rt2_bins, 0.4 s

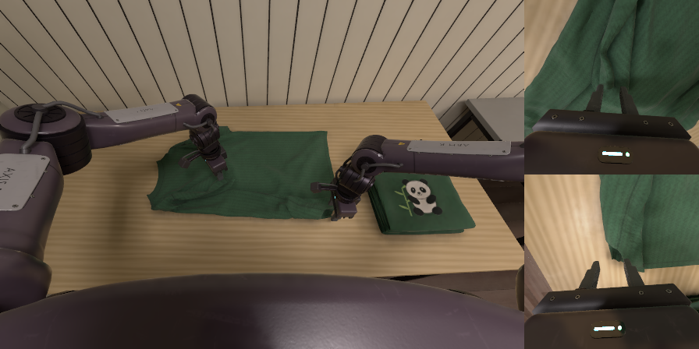R 402 -233 65, 0 0 -100, 100 0 0, 44. L 545 158 66, 0 0 -100, 83 56 0, 30. Base. Head 0 58. Camera 126 -1 735, 53 0 -85, 0 -100 0

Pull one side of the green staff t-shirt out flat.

0 127 127 115 128 128 128 153 127 128 115 128 128 129 186 128 128 128 128 128
